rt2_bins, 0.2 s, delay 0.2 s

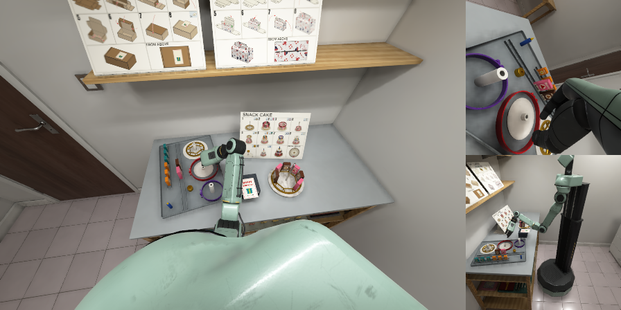R 545 -307 923, 43 -26 -86, 50 87 -1, 13, tips 20 34 149, 20 79 150, 8 53 89, -14 48 79. Base. Head -43 52. Camera 85 -51 1641, 45 -42 -79, -68 -73 0

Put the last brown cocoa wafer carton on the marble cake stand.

0 158 152 126 130 131 133 227 128 128 128 128 128 128 128 128 128 128 128 128 128 128 128 128 128
